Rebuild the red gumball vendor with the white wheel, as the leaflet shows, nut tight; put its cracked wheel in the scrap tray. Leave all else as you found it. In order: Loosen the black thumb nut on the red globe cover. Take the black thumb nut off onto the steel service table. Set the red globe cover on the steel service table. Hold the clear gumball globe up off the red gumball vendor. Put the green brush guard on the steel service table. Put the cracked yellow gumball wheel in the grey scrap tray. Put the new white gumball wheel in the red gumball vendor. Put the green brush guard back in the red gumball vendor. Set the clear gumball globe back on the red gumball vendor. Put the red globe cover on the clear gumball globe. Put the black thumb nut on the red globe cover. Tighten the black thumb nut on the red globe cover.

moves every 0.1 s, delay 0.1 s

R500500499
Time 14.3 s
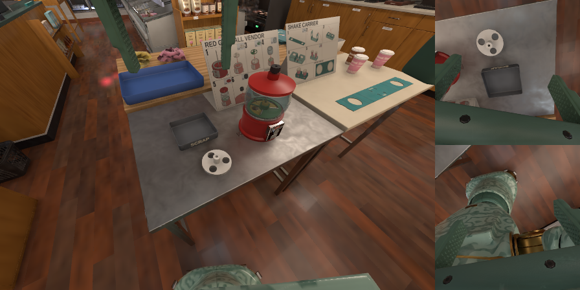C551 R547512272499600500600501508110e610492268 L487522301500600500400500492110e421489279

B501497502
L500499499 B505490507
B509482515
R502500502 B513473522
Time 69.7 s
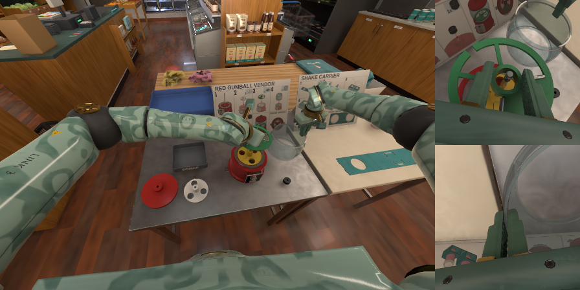C551 R602627369516599503403516482004e602550299 L537599347553564556573500432035e438552303

L493463490
L487473481
L479488470
L473503462500499500500
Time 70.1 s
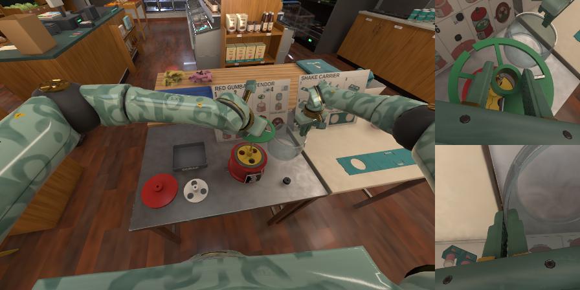C551 R602627369516599503403516482004e602550299 L533585341553564556573500432035e434541303

L473519462
L476531465
L479538470499499500500
L480542472499498500500
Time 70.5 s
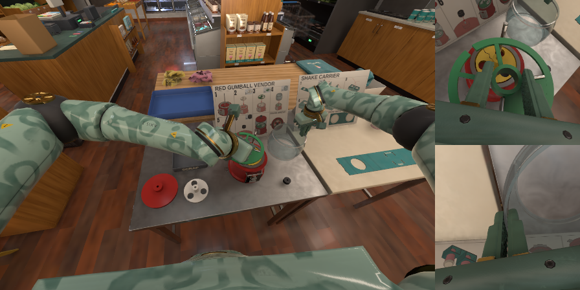C551 R602626369516599503403516482004e602550299 L521595326552564557574500432035e423546302

L482543473
L483544473500499500500
L483545476500499500500
L485545479500499500500
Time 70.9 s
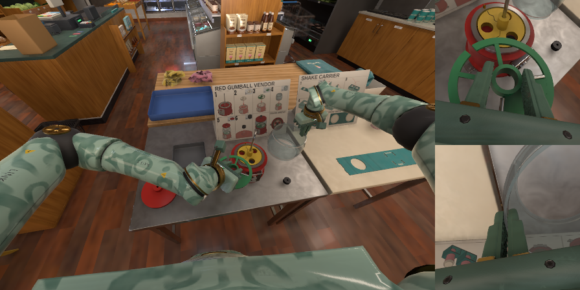C551 R602626369516599503403516482004e602550299 L514614315551564557575499434035e417561297

L490549485500499500500
L495551492500499500500
L499552500500499500500e508525489
L502550505500499500500
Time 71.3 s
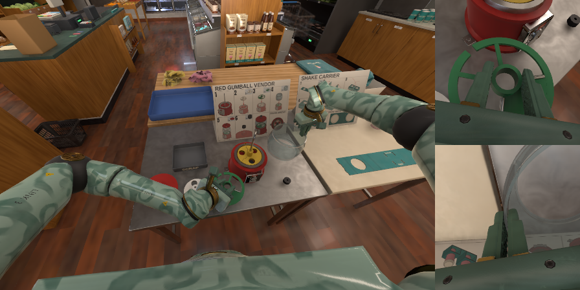C551 R602626369516599503403516482004e602550299 L510636310550564558576500435035e415576290

L502543505
L501534503
R499499499 L501523501
L500515500
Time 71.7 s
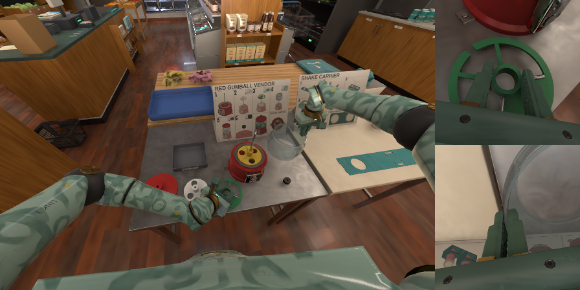C551 R602626369516599503403516482004e602550299 L511654312550564559576500435035e419584286

L499507500
hold
hold
L499501499499499500525
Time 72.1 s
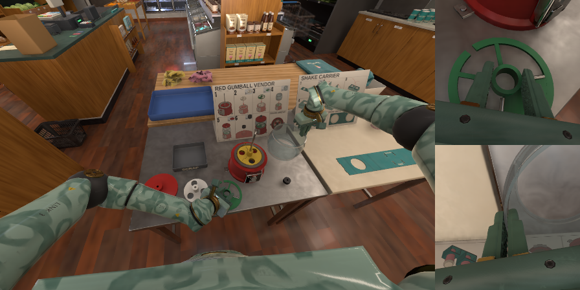C551 R602627369516599503403516482004e602550299 L511656312550564559576500435035e420586285

hold
L500500500500500500500
hold
L498493497
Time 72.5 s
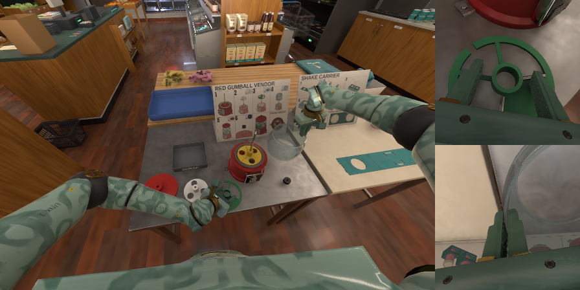C551 R602626369516599503403516482004e602550299 L510657312550564559577500436060e420587285

L494483493
L494472494
L498463500500501500500
L504458509e497474516
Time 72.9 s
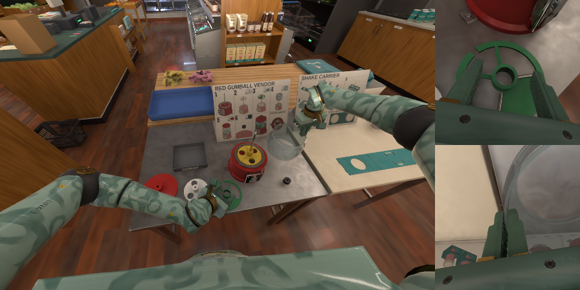C551 R602626369516599503403516482004e602550299 L509648310550564559576500435060e417584286

L510458518500502500500e504470520
L515460524500502500500e509468520
L519463528500502500500
L522468532500502500500
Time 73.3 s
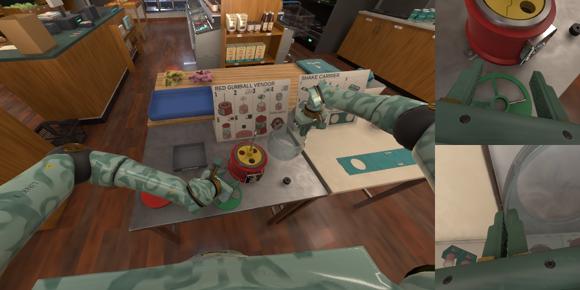C551 R602627369516599503403516482004e602550299 L513630318551564557575500434060e417572293

L525476536
L526484536500501500500
L525492534500502500500
L522503529
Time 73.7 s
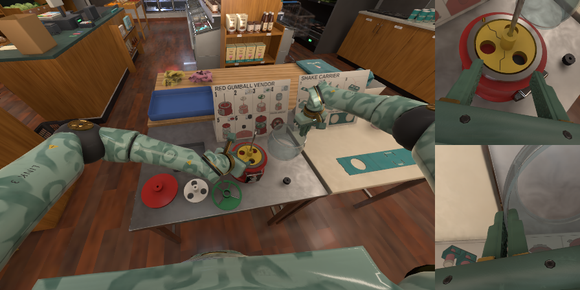C551 R602627369516599503403516482004e602550299 L525621334552564556573500432060e427560300

L520514524
L517519518
L514518515
L511516512
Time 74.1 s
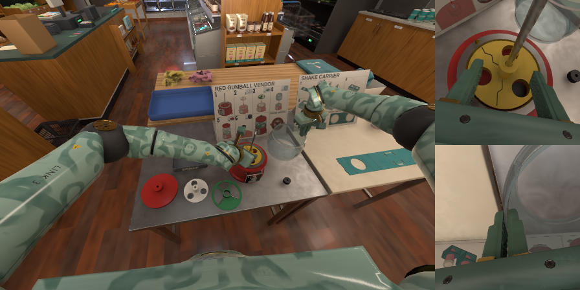C551 R602627369516599503403516482004e602550299 L533627344553564555573500431060e439561301

L508512508
L504507504
L501503501
hold
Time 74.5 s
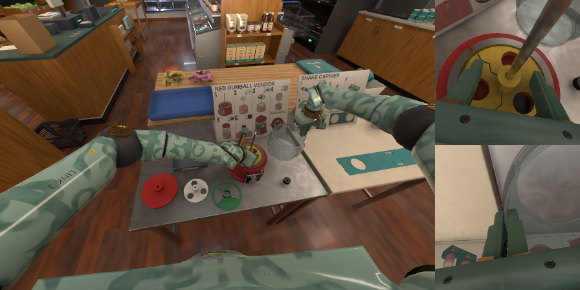C551 R602627369516599503403516482004e602550299 L537631348553564555573500431060e445563299

hold
hold
L500499500500500500460
L500499500500500500460
L500499499501500500460
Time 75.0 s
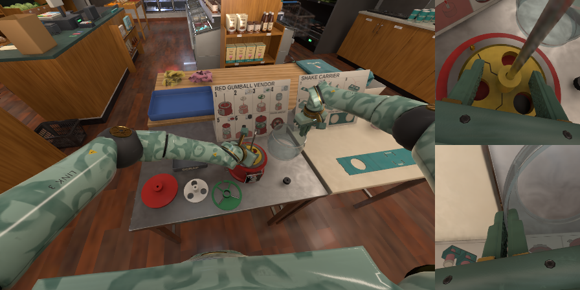C551 R602627369516599503403516482004e602550299 L537631348553564555573500431042e445564299

L499500499501500500474
hold
hold
L500492499
L500478499
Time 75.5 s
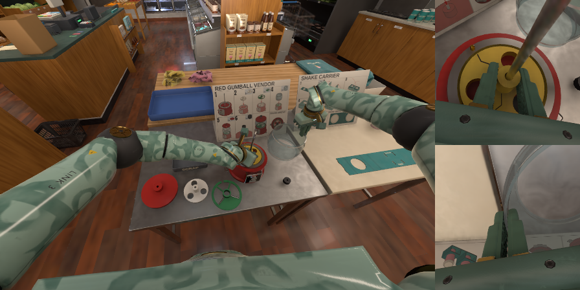C551 R602627369516599503403516482004e602550299 L536631348553564556573500431024e445564299

L500465500
L500459499
L500456499
L500456500
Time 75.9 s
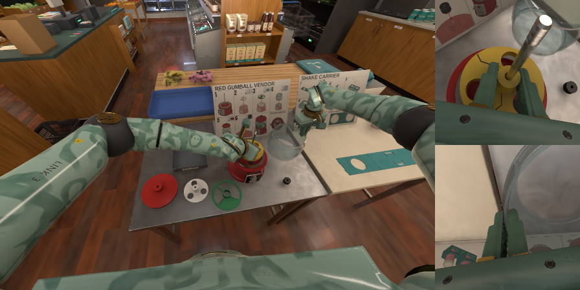C551 R602627369516599503403516482004e602550299 L537618348553564556573500431024e443554302

L500456500
L500456499
L500456499
L500458500
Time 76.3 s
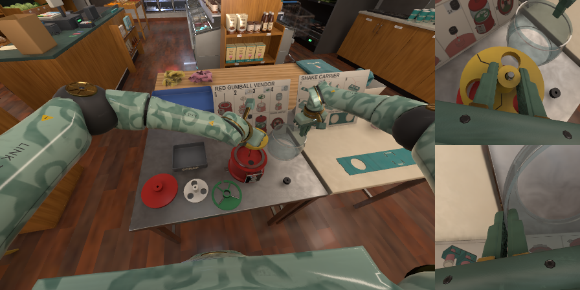C551 R602627369516599503403516482004e602550299 L536599347553564556573500431024e441540304

L494462501499499500500
L482469503499497500500
L468480505499495501500
L456493508499493501500
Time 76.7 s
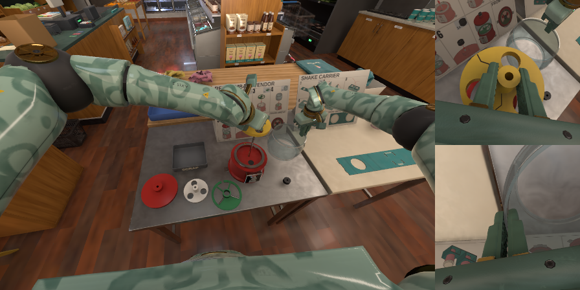C551 R602627369516599503403516482004e602550299 L533583348552564557574500433024e437527303

L451506510499492501500
L452519509499491501500
L454528508499490501500
L456533508499489501500
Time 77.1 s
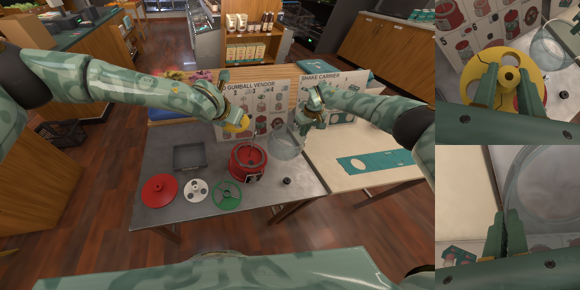C551 R602627369516599503403516482004e602550299 L513585352544566561581500442024e423526301

L459535508499489501500
L462537507500489500500
L463539507501489500500
L464539507501489500500
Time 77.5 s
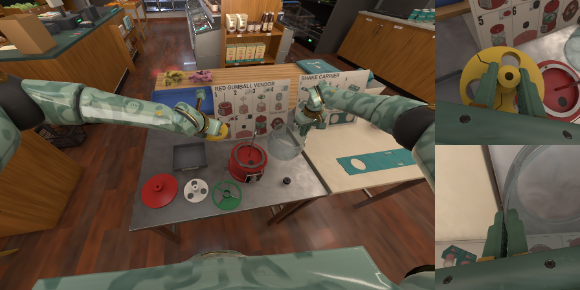C551 R602627369516599503403516482004e602550299 L495601356533567567590500456024e413537299

L463539507501489500500
L463538506501490500500
L462537506502491500500
L463536507502491499500
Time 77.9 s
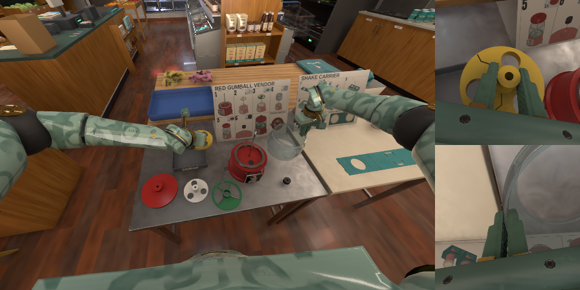C551 R602627369516599503403516482004e602550299 L479618359522566572596500471024e407550296

L467532506501493499500
L474525504501495500500
L484516501
L493506500
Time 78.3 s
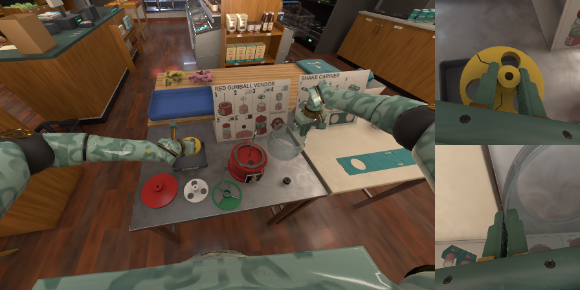C551 R602627369516599503403516482004e602550299 L465632362515564575598500481024e402560292

hold
hold
L501499499
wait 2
L501498499
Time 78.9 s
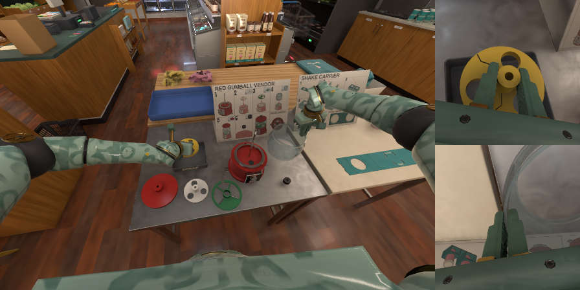C551 R602627369516599503403516482004e602550299 L463634362514564575598500482024e402561291

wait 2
L500499499
hold
L500502499
L500515498
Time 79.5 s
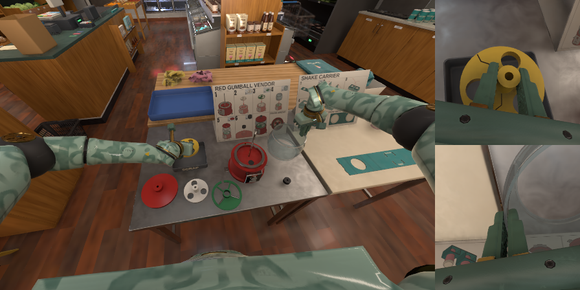C551 R602627369516599503403516482004e602550299 L463634362514564575598500482024e402561291

L500530498
L499536498
L499535497
L499526497
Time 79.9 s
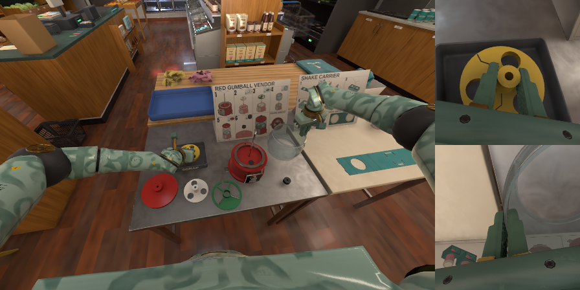C551 R602627369516599503403516482004e602550299 L463647362514564575598500482024e405568290

L500515498
L500507498
hold
hold
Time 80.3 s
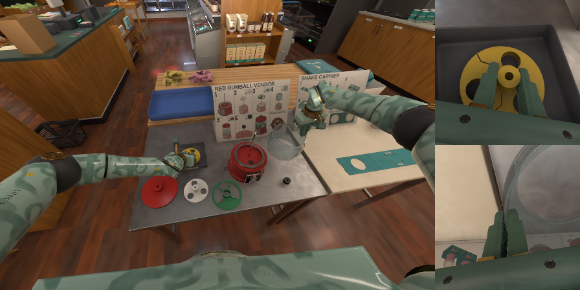C551 R602627369516599503403516482004e602550299 L463653362514564575598500481024e408573289

hold
L499502499500499499536
hold
hold
hold
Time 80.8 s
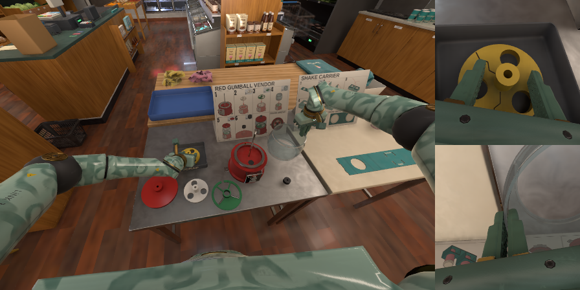C551 R602627369516599503403516482004e602550299 L463653361514564575598500482060e408574289

L499493496
L499481492
L499472488500499500500e485482501
L499470483499497500500
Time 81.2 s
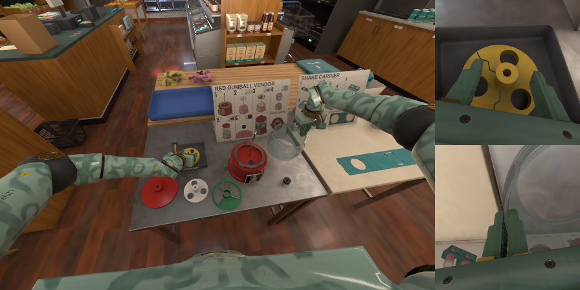C551 R602627369516599503403516482004e602550299 L463650360514564576598500482060e405572288

L502473475498493500500
L506478465497487501500
L510485458497483501500
L513491454498480501500
